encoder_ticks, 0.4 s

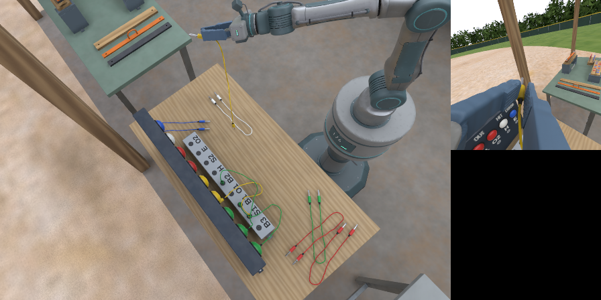R joints 44 3 101 -56 1 -95, 517 -471 646, 69 -68 -25, -70 -54 -47, 11. Torso joints 232. Base. Camera 836 157 1382, -15 -33 -93, -78 61 -9
2548,2083,3196,1413,2055,968,11,232,0,0,2048

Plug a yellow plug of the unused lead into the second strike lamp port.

2554,2076,3174,1384,2036,984,0,232,0,0,2048
